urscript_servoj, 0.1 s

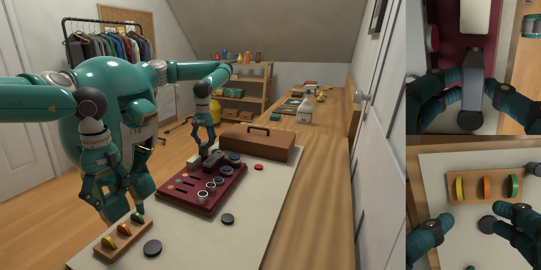R joints 63 95 -52 128 96 -83 -39, 344 -333 163, 0 0 -100, 0 100 0, 39, tips 0 -28 145, 12 27 147, -12 28 147. L joints 85 63 -76 131 -95 82 -93, 333 151 111, 0 0 -100, -100 0 0, 17, tips 0 17 145, 12 -17 146, -12 -17 146. Torso joints 475. Base. Camera 775 -608 508, -47 80 -37, 87 50 -2
servoj([1.1083, 1.6524, -0.9076, 2.2318, 1.6819, -1.4533, -0.6894]) # right
rq_move(177) # right
set_thumb([0.000, -0.028, 0.145]) # right
set_index([0.012, 0.027, 0.147]) # right
set_middle([-0.012, 0.028, 0.147]) # right
servoj([1.4820, 1.0978, -1.3312, 2.2872, -1.6612, 1.4313, -1.6292]) # left
rq_move(221) # left
set_thumb([0.000, 0.017, 0.145]) # left
set_index([0.012, -0.017, 0.146]) # left
set_middle([-0.012, -0.017, 0.146]) # left
set_torso([0.475])
set_base([0.000, 0.000, 0.0000])

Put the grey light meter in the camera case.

rq_move(176) # right
set_thumb([0.000, -0.029, 0.145]) # right
servoj([1.4759, 1.0967, -1.3359, 2.2966, -1.6808, 1.4280, -1.6179]) # left
rq_move(251) # left
set_thumb([0.000, 0.004, 0.139]) # left
set_index([0.012, -0.005, 0.142]) # left
set_middle([-0.012, -0.005, 0.142]) # left
